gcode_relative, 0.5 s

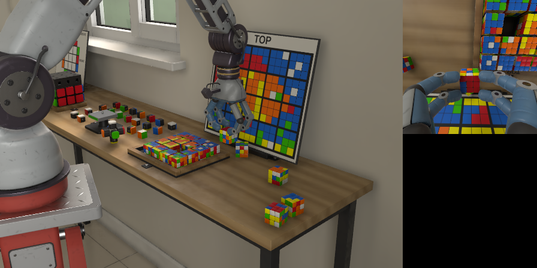R 515 -517 865, 0 0 -100, 91 41 0, 29, tips 18 -23 130, 18 22 130, -18 22 130, -18 -22 131. Base. Camera -568 -62 1286, 89 -31 -34, -34 -94 -2

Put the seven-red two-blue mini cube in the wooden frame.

G91 G1 X98.3 Y81.3 Z-1.6 A0.1 B-0.1 C-1.5 S13.8
